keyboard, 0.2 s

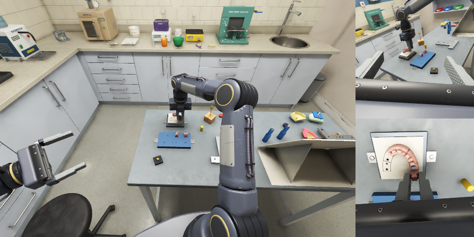R 14 581 594, 0 100 0, 100 0 4, 14. L -321 395 261, 79 7 61, 57 29 -77, 110. Base. Camera 643, 0 70 71, 100 0 0

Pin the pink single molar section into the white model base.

R> f4 w1 x14
